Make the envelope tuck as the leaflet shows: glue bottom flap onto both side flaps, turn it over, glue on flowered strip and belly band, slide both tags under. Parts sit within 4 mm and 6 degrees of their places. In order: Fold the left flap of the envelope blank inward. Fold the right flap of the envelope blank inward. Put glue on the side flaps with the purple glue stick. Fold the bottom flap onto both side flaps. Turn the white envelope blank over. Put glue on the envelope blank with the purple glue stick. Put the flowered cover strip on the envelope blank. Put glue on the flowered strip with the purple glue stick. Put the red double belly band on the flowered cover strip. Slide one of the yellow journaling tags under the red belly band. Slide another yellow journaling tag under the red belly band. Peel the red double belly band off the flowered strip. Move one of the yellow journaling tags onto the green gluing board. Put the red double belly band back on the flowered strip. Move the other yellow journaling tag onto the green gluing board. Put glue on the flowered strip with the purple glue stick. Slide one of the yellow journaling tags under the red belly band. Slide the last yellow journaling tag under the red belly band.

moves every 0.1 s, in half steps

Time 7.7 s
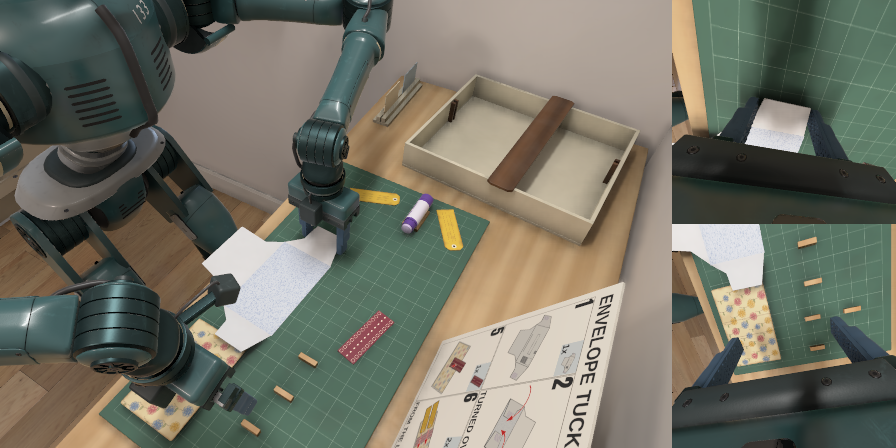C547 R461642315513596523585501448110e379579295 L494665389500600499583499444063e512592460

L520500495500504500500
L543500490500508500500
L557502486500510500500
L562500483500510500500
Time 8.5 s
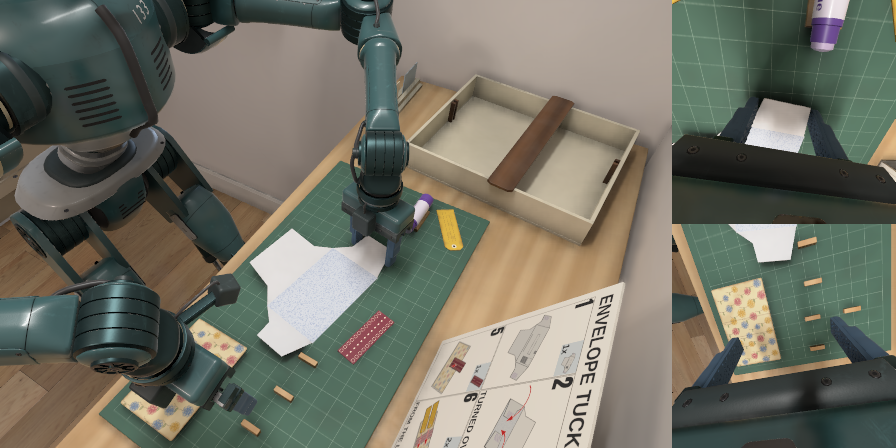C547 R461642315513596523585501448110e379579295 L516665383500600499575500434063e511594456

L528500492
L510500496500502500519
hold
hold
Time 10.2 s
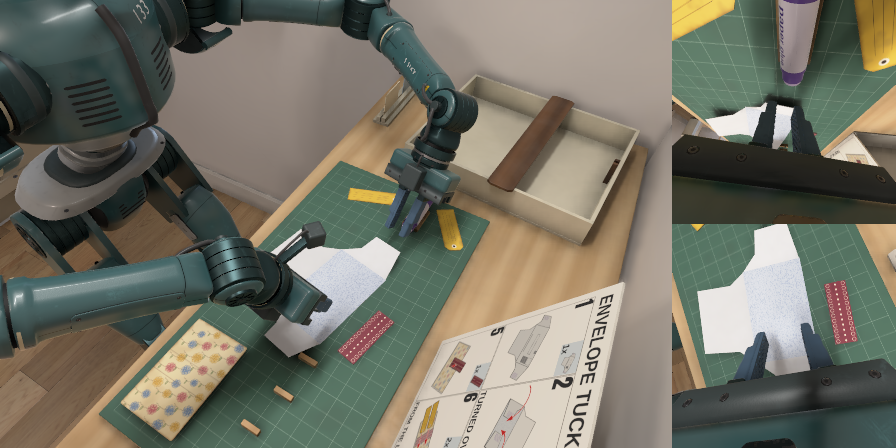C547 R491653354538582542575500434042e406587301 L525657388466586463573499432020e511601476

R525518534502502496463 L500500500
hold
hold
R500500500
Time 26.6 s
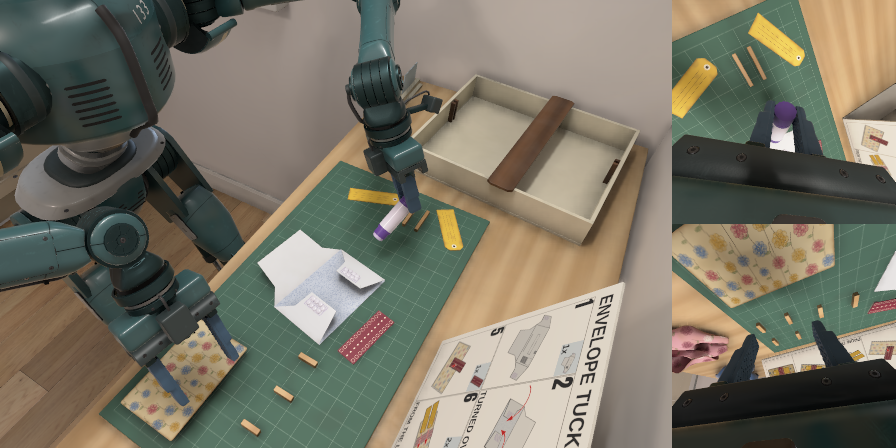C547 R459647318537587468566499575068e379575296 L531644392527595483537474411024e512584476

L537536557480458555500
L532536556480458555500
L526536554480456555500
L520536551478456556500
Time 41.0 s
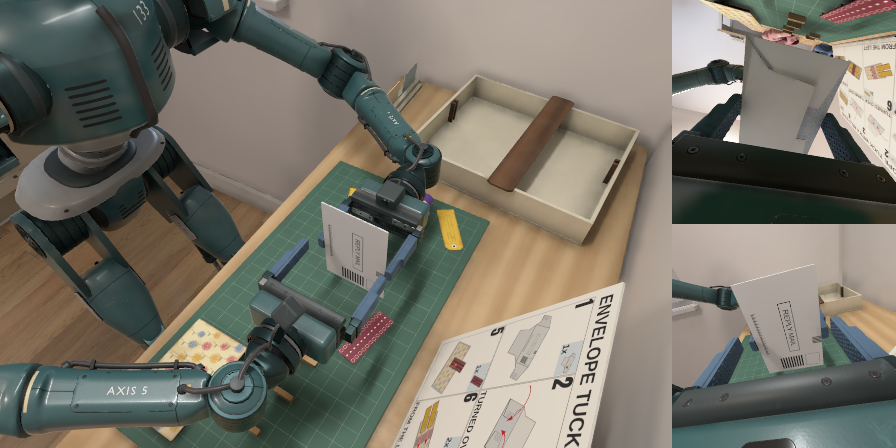C547 R503628353552499585585500448110e398619303 L505635356447503415585499447099e502630470

hold
L496498498497500502500
L497500499
hold
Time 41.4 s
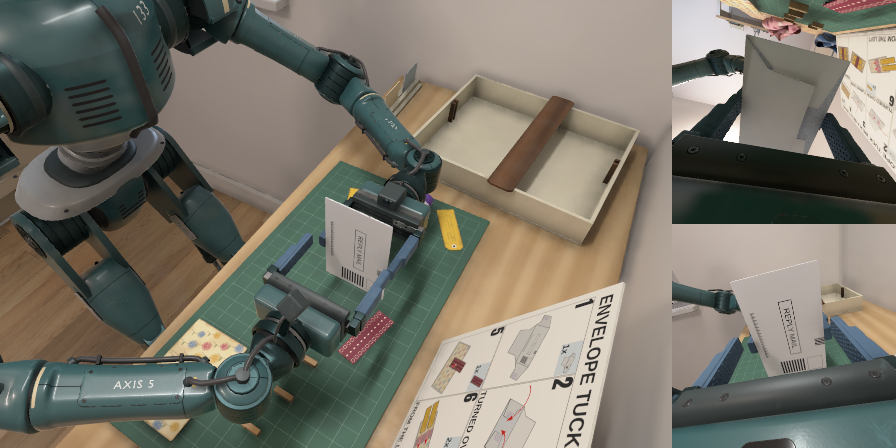C547 R503628353553499585585500447110e399619304 L505635356447499415585499447099e500633470

R500500500
hold
hold
hold
L497500499
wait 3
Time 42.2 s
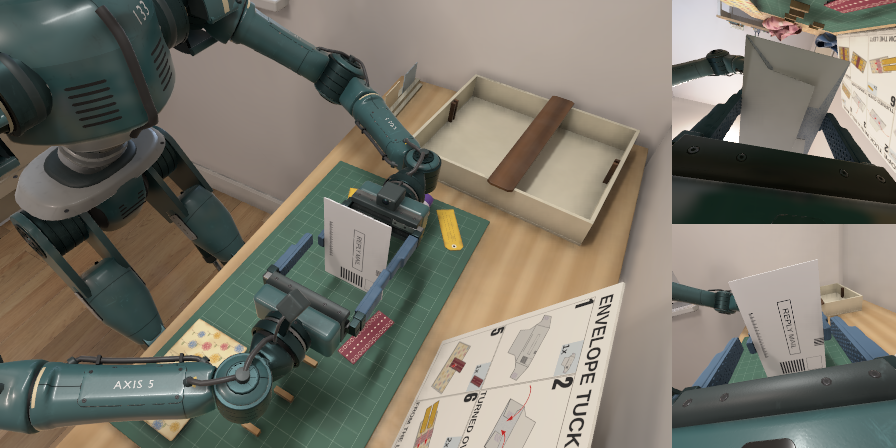C547 R503628353553499585585500447110e399619304 L505635356447499415585499447099e500633470

R507494507
R515488517502502499500
R515490521
R511496519
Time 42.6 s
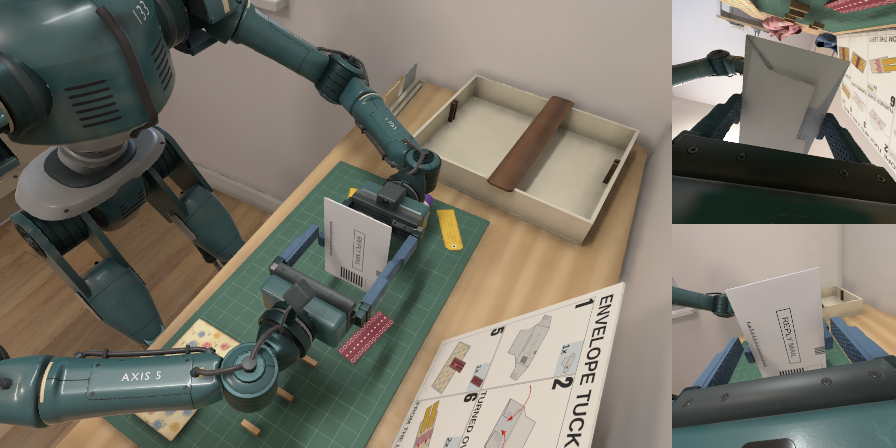C547 R505627356553498585585500447110e401619304 L505635356447499415585499447099e500633470

R507500512
R505500509
hold
hold
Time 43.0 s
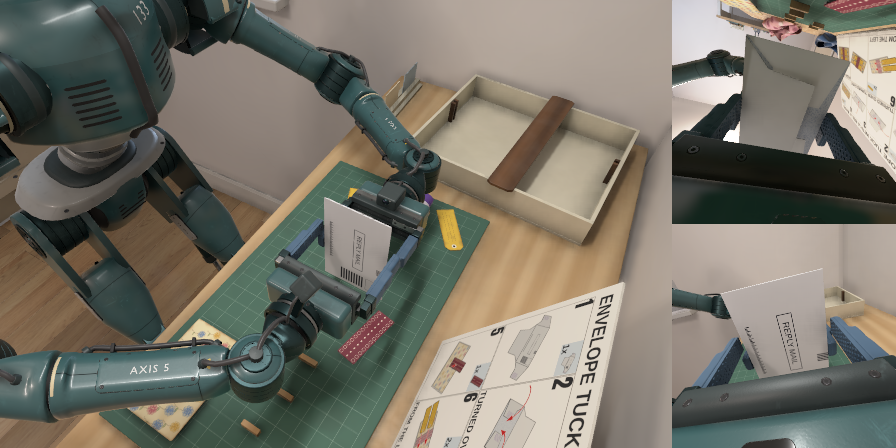C547 R506626358553498585585500447110e402619305 L505635356447499415585499447099e500633470

R502500499500500500485
hold
R500500500
L500500500
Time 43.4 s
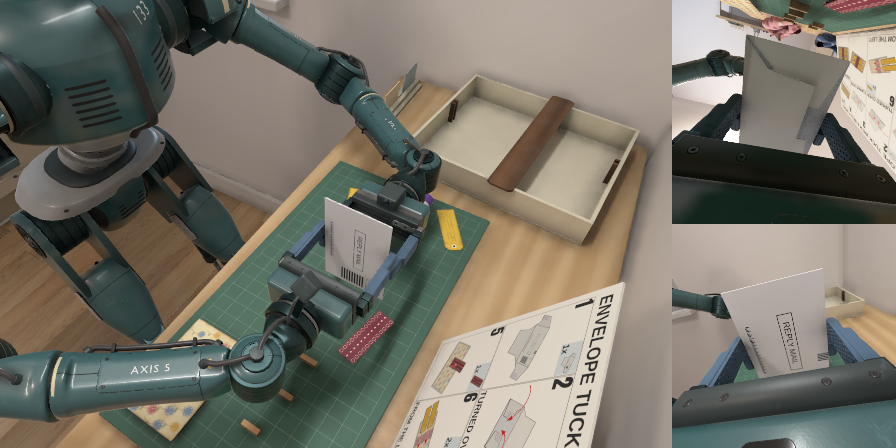C547 R506626358553498585585500447099e402619305 L505635356447499415585500447099e500633470

hold
hold
L500500500500500500511
hold
hold
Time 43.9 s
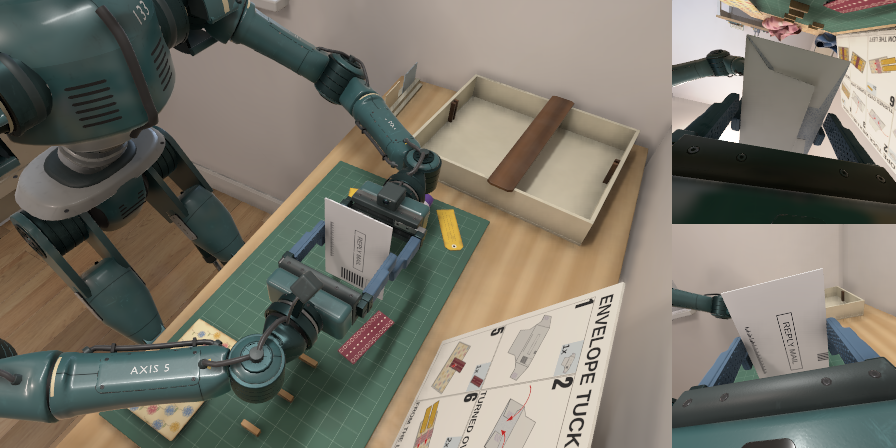C547 R506626358553498585585500447099e402619305 L505635356447499415585500447106e500633470

hold
L507500512
L519500531
L527500544
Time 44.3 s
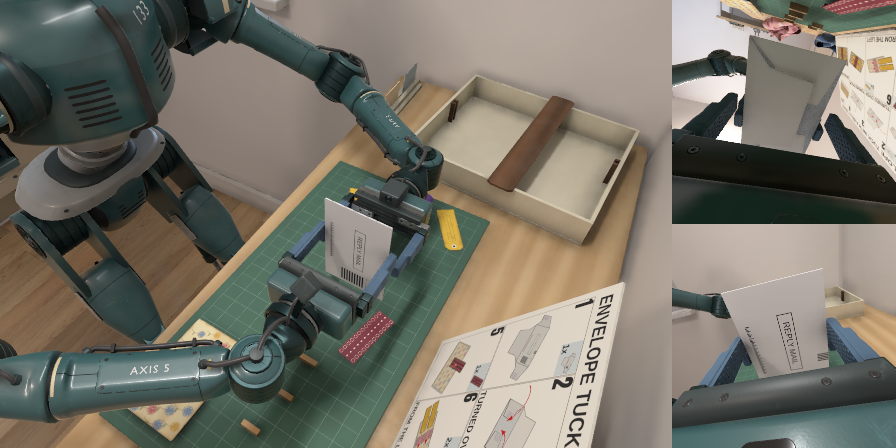C547 R506626358553498585585500447099e402619305 L507635359447499415585500447110e500633472

L530500549
R500510507486500508500 L534510556514500492460
R500528516462500523500 L546524571538500477460
R502540522447500532500 L552534581553500468460e530418557
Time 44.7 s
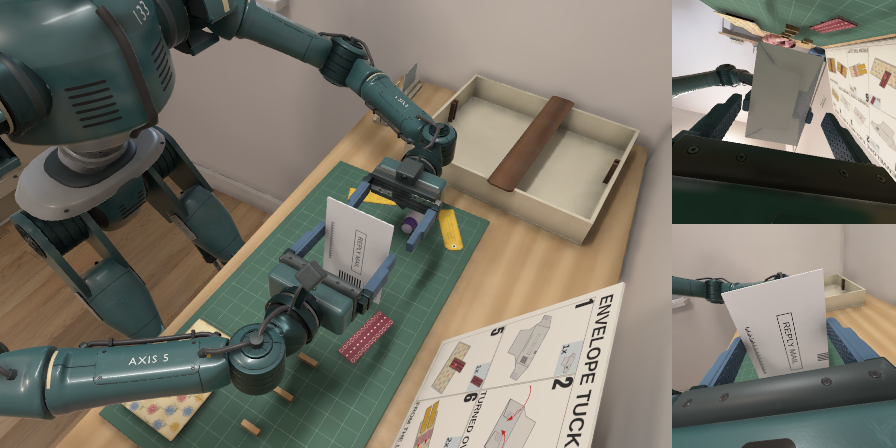C547 R507628359553507584585500447099e403614303 L514636370447508415585500447101e503626481

R503546524440500537500 L555540586558500464460
R503550524440500537500e556380510 L555542586558500464460
R501552525440500537500e565378530 L555540586558498464467e509462518
R500552523440500537500e576384552 L555540586560498463500e510444517
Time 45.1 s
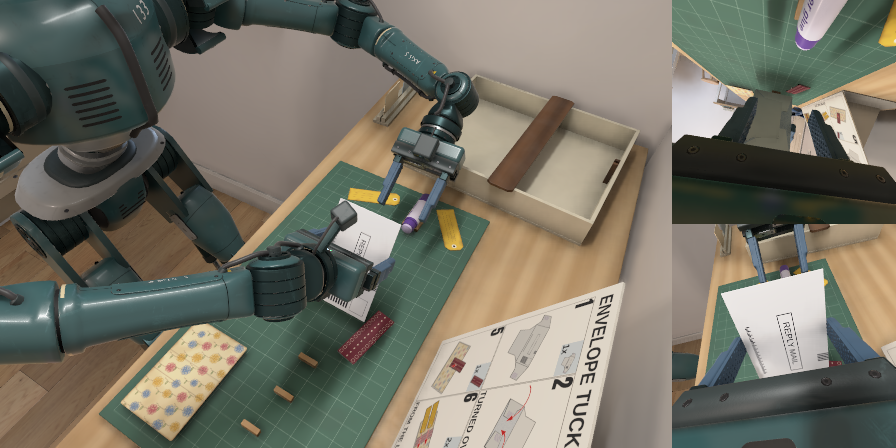C547 R507640366542561568585500447099e415589305 L527646391459561432585499448060e506612489

R499552522440500537500 L556544588558498464500e513436511
R499548517440502537500 L552538581546498472500
R500548516440502537500 L543538570530500484500
R499548514440500537500 L532528548515500491500
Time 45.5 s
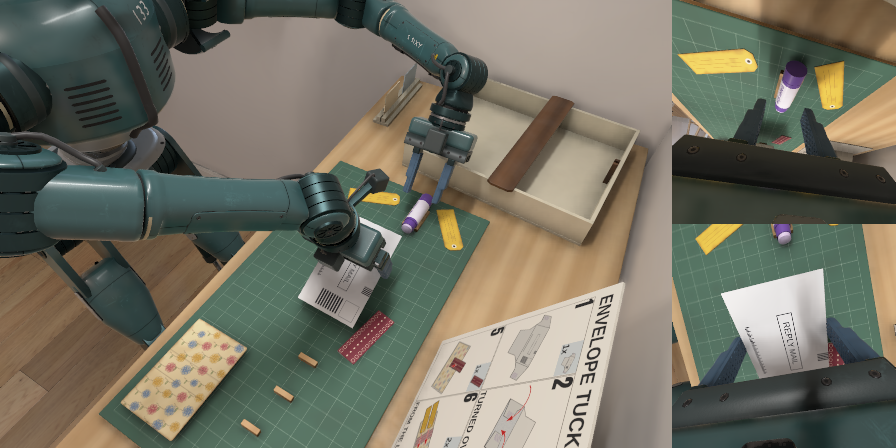C547 R507652370520593532585500447099e433571325 L538654408475587457586500449045e508603492

R498548515440500537500 L514512519
R497534511455500525500e553514594
R498516508478500511500e521516539 L499500498
R498506501495500503500
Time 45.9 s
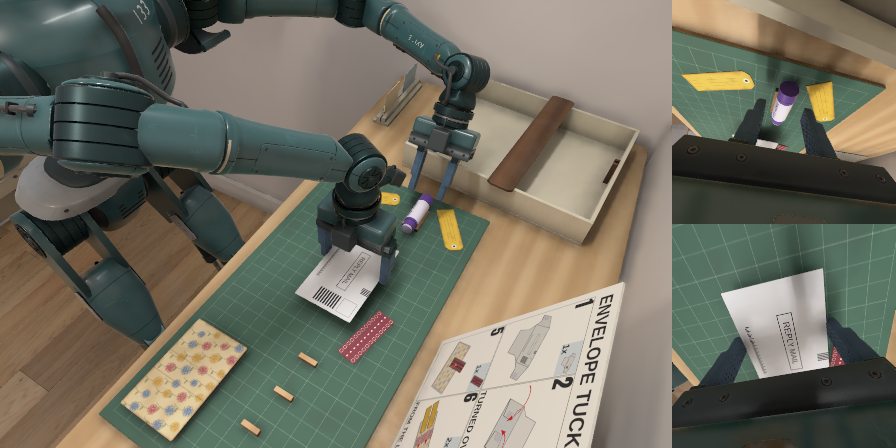C547 R507659373502600501585499447099e444572344 L540656411477588459586499449045e508603493

hold
R499500503
R499510506 L500510500500502500500
R497530507501498502500e506532494 L500526500500504500500
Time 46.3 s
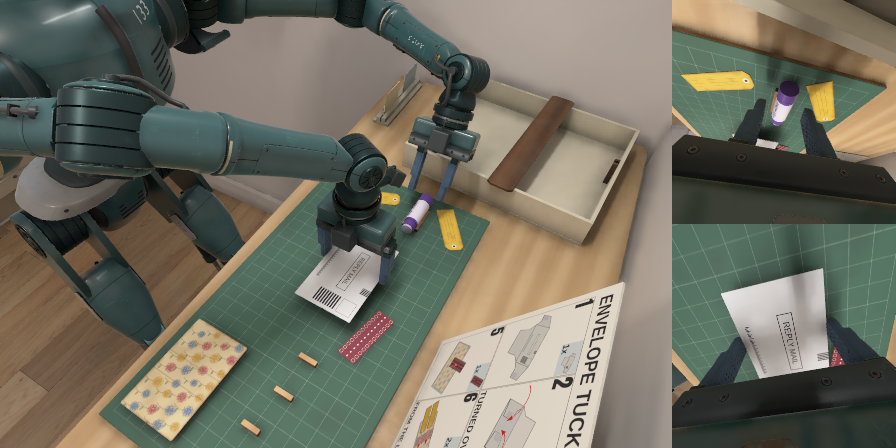C547 R506660373501600500585499447099e444572344 L540657411477588459586499448045e508603492

R497536507e503538489 L500534500
R498526501e505524497 L502532499500502500500
R500512500502500499511 L501520502
L501512502
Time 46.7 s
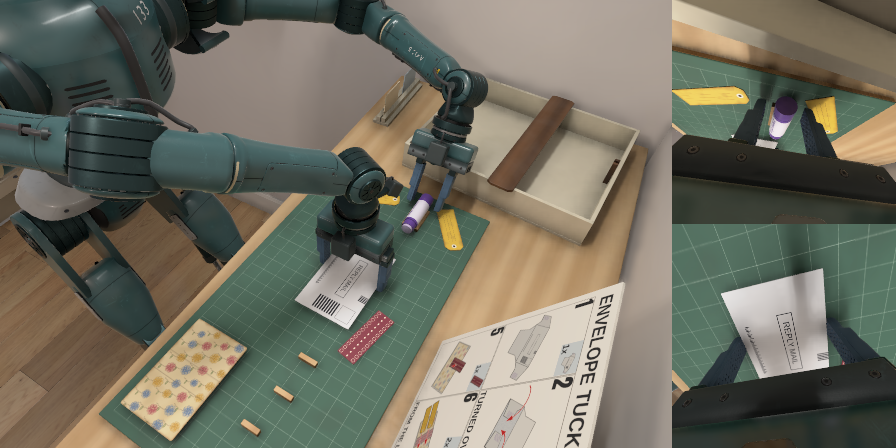C547 R506666374500600501585500448099e445578343 L540663410476588460585499447045e507606491

L500508500
R500500500
L500500500
L500500500500500500460
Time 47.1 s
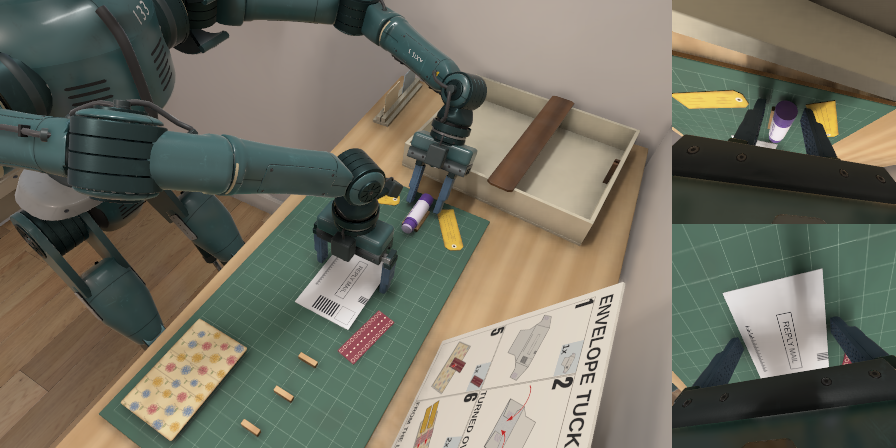C547 R506666374501600502585500448110e445578343 L540664411476588460585499447045e507606491

L500500500500500500460
L500500500500500500460
L500498500500500500466
hold
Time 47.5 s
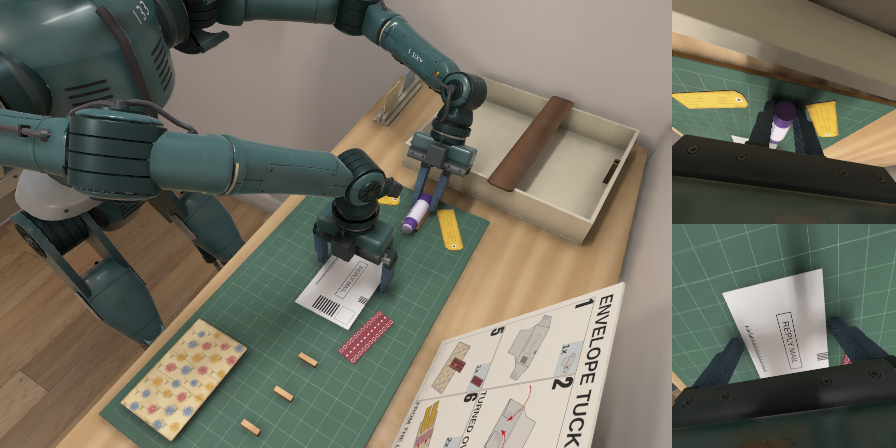C547 R506666374501600501585500448110e445578343 L540664411476588460585499447024e507606491

hold
hold
hold
R496470498 L505478504501502497500
R489444493 L509458506501506494500
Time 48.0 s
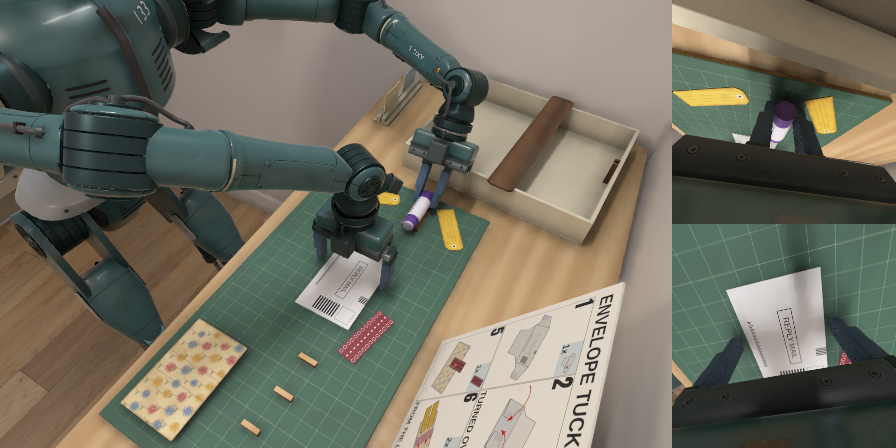C547 R505662373501600501585500448110e445577342 L541661411477589460584498446024e507606491

R473448479 L516452507506516482500
R456470466 L525458506509530469500
R437486452 L534458505514544454500
R425496443 L539456502518550445500
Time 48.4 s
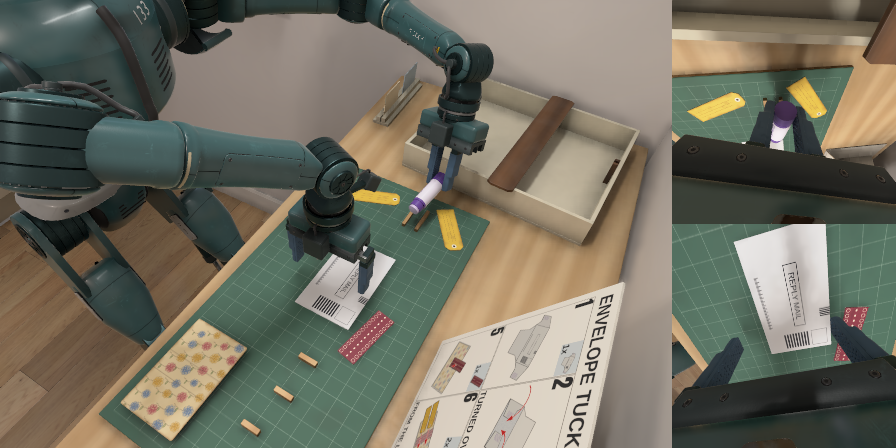C547 R494656365501600501586500448110e437567333 L547651412494596472565483426024e509600491

R418500440 L532458499516550446500
R417500438e434484430 L525464499515548448500
R420500439e428502425 L518466498514546449500
R421500436e421514424 L511468495514546449500
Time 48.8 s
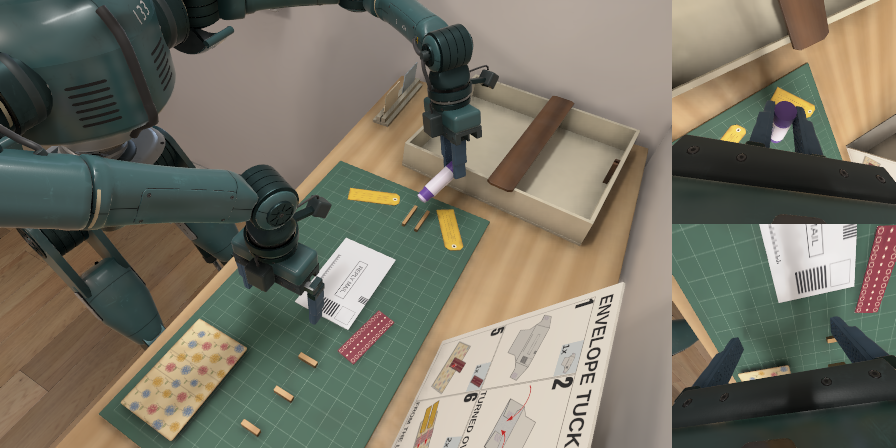C547 R477655351501600501586499448110e422564317 L552643412524595480524474406024e509595491

R421502436e417522429 L504468495515546451500
R419502437500502500500e409520436 L500470496515546451500
R420500439e404526444 L494474499515544451500
R420500439e399536450 L490478499515546451500
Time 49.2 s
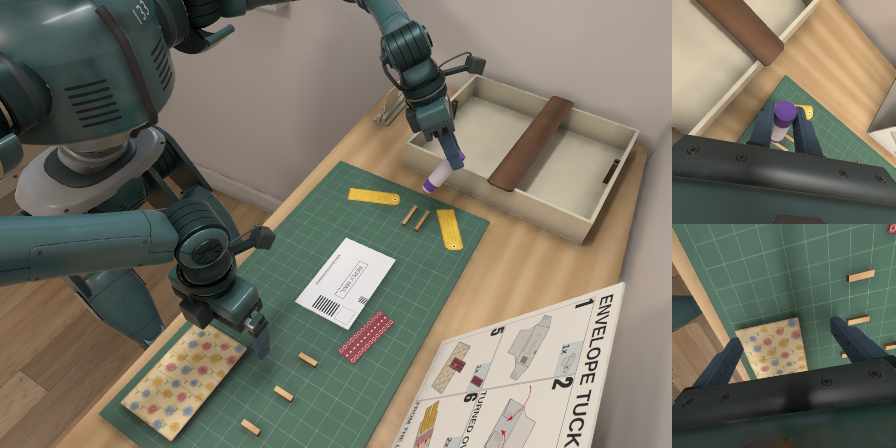C547 R459656337502600501585499447110e402569303 L551637411551583477482484403024e507592496

R420502439e395538459 L487480498513546452500
R425502443e401528472 L485484502512542455500
R453502465 L488490503508526471500
R485500491
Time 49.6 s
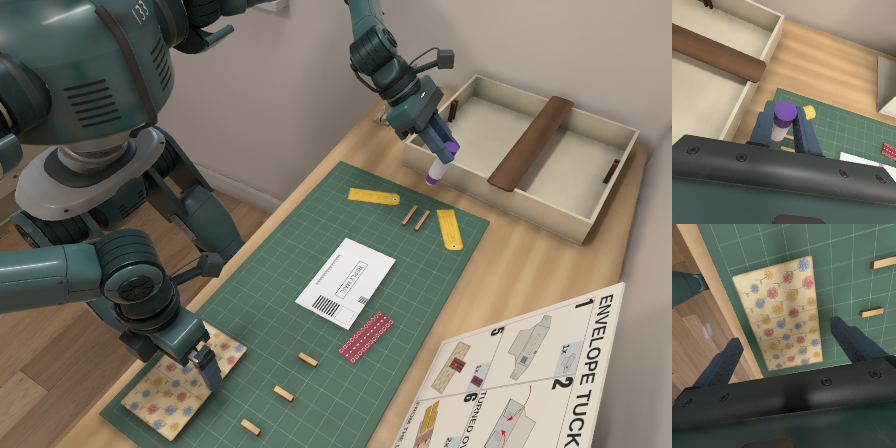C547 R446656327502600501585499447110e382575296 L549634411565569468456500410024e504593503

hold
L502502499500500500500
L500500500
hold
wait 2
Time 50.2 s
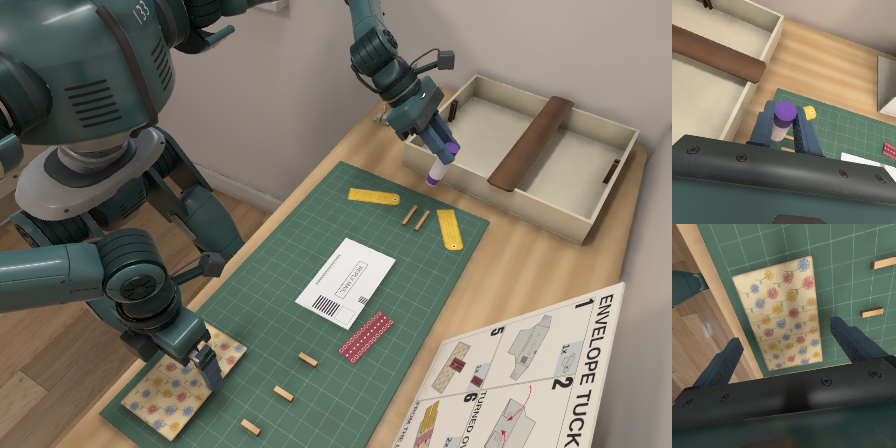C547 R446656327502600501585499447110e382575296 L549634411565569468456500410024e504593503

hold
L503500501
hold
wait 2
R500518496e501516497
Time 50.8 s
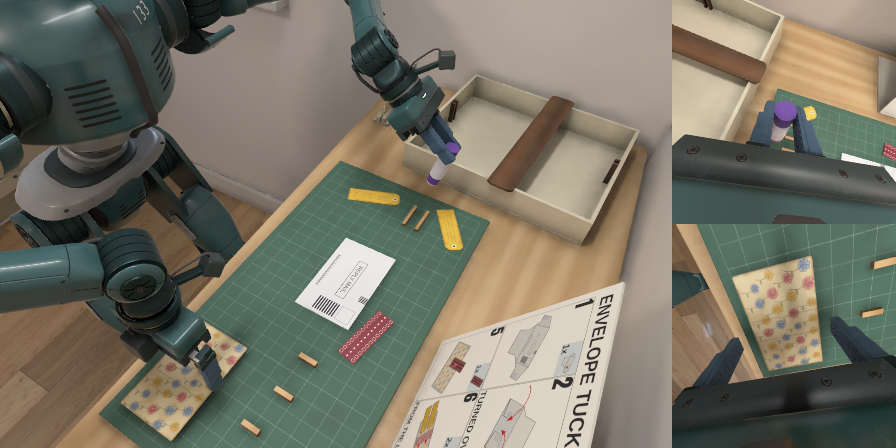C547 R446656327502600501585499447110e382575296 L549634411565569468456500410024e504593503

R499534494498500501500e500534493
R497534495e501530494 L500500500
R498526497e503514498
R500518500e504506500
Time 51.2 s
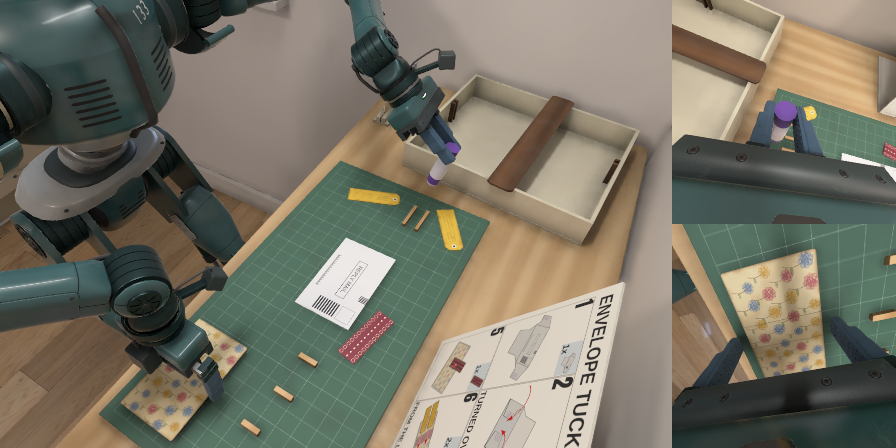C547 R446662326501600500585499447110e383580295 L549634412565569468456500410024e504593504

R501512502e502502499
hold
hold
R500500500500500500481
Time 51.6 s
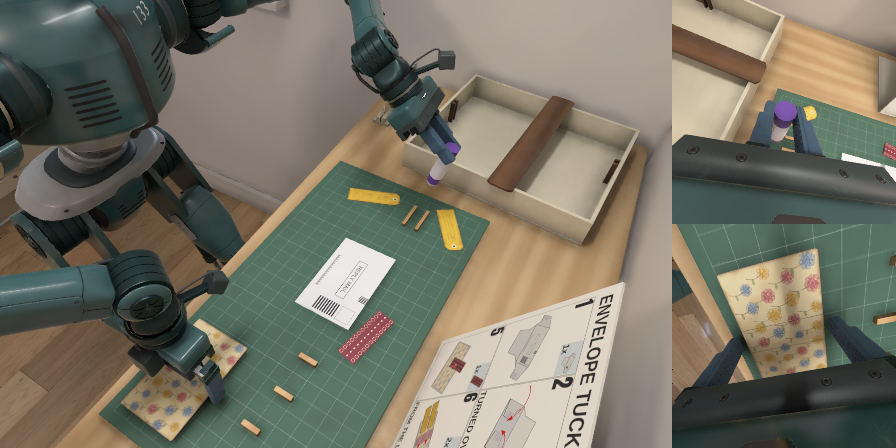C547 R446664327501600500585499447110e383580295 L549634412565569468456500410024e504593504

hold
hold
hold
hold
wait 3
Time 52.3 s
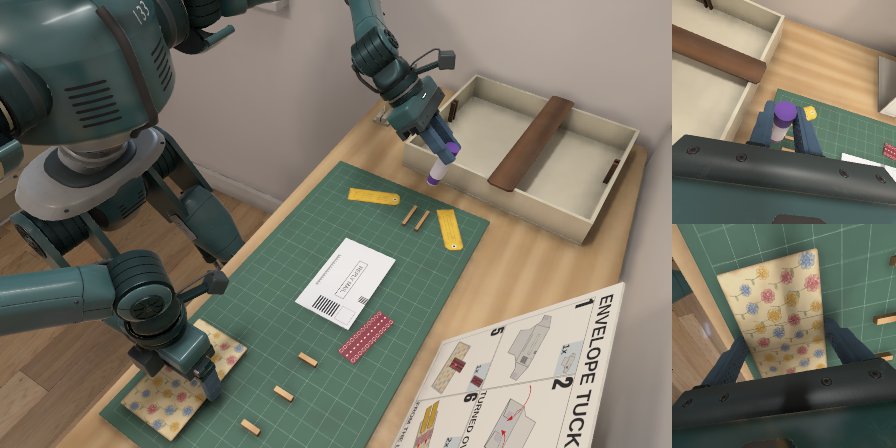C547 R446664327501600500585499447095e383580295 L549634412565569468456500410024e504593504

R505474497 L465500477498494497500
R515450491 L430502454498486492500e526502442
R537450480499498498500 L413502443498482489500
R557464470498498497500 L416500444496484490500
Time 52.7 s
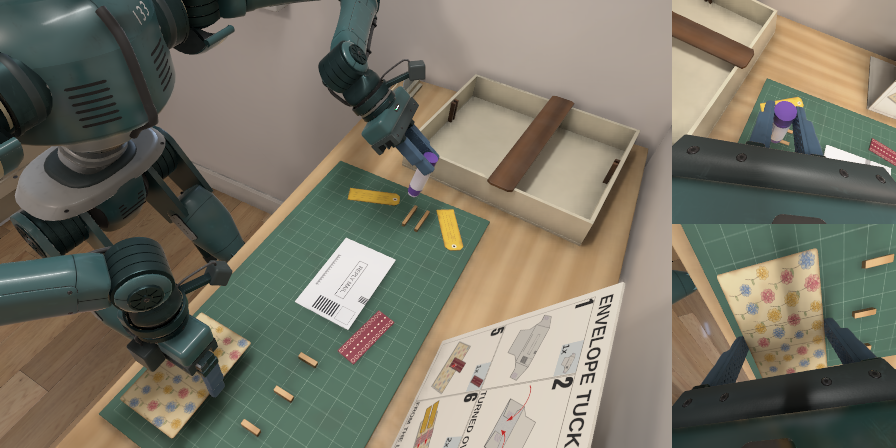C547 R449657325502600500585499448095e384577296 L539634405570566472462500407024e508594493

R570470464498500497500 L419502444498484492500
R571474466498500497500 L416502444498484492500
R543486478 L417506445496484490500e508490371
R516496492e512490504 L421508448498486492500e501468371
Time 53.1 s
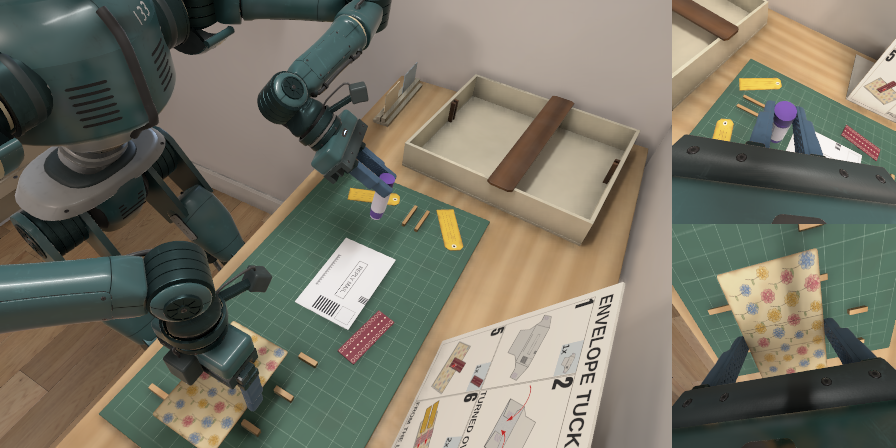C547 R463651318503600499586497448095e392576297 L519635391578560480475500403024e512595468

Re501492502 L438514456499490494500e492464392
L454524467e486470420
L475518482e490482457
Le497498488
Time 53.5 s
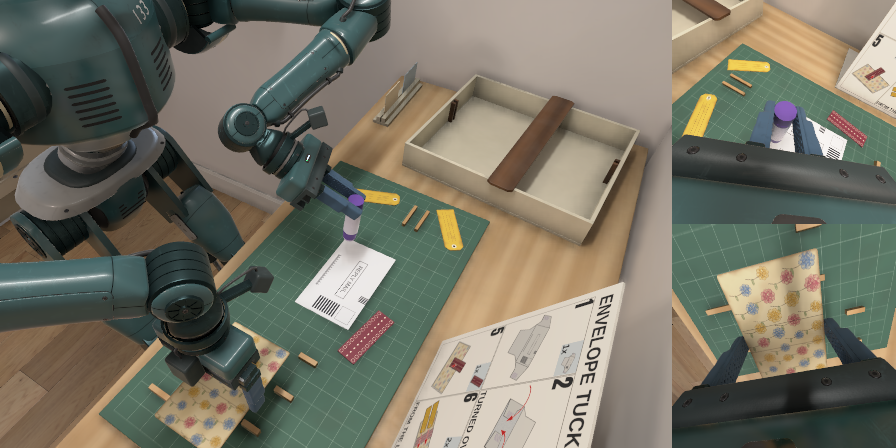C547 R464651318504600499585496448095e392575298 L508639384580557483480500402024e510588450

Re497502499
Le500502500
Re497506499
Le498492497
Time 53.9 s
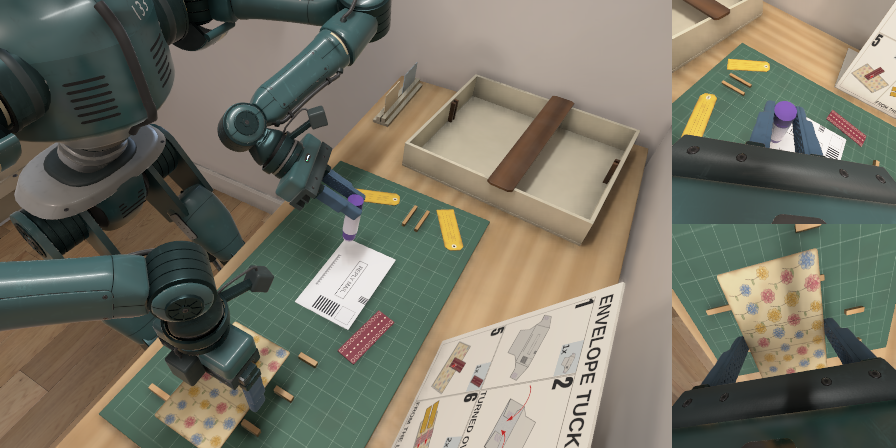C547 R464651318504600499585496448095e392575298 L508638384580557483480499402024e510589450

L500502500
hold
hold
hold
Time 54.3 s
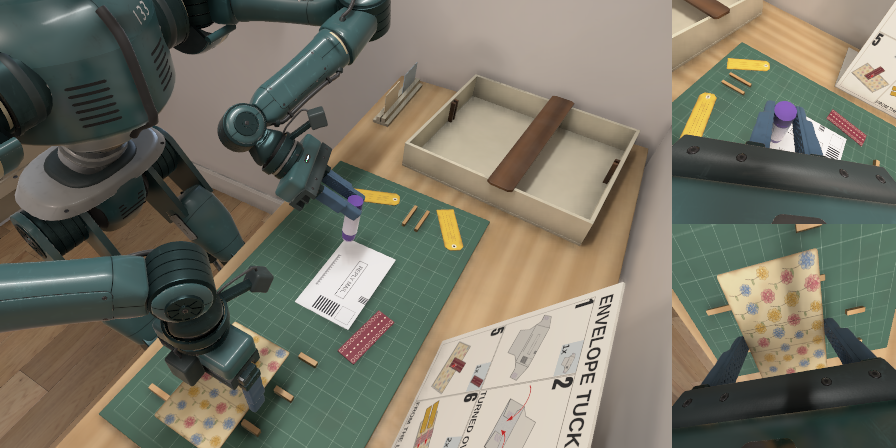C547 R464651318504600499585496448095e392575298 L508639384580558483479500402024e510588450

L500524500e496502490
L499544498502498499500e494502478
L500538500e495496480
L500522500e495492489
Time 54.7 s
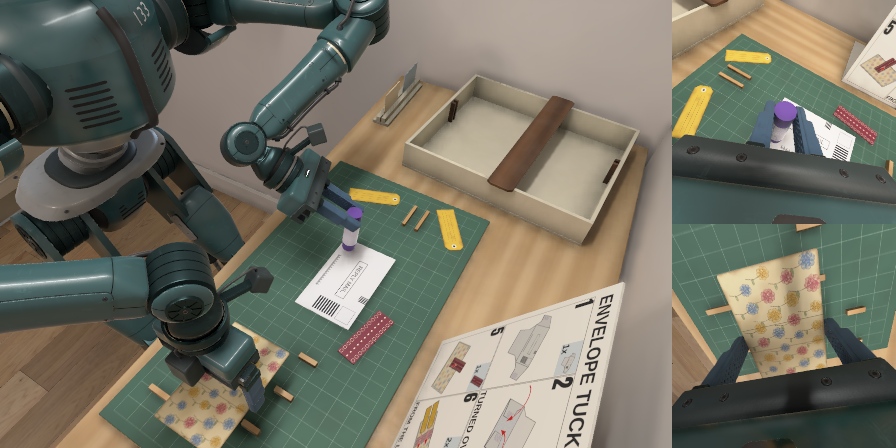C547 R464651318504600499585496448095e392576298 L508646384581557484480500402024e509588447

Re500496500 L500512500e500494496
hold
hold
hold
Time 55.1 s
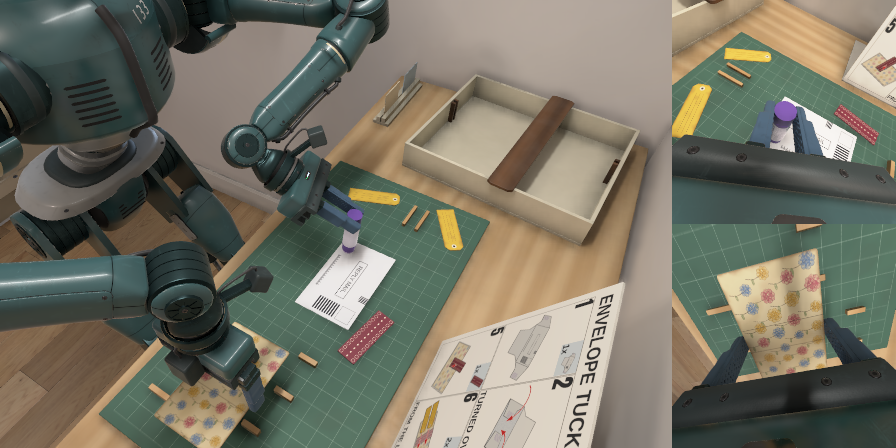C547 R464651318504600499585496448095e392575298 L508646384581557484480500402024e509588446

L489504481501506502500e493488481
L477504462501512502500e487474463
L472504454501514502500
L471504452498514501500
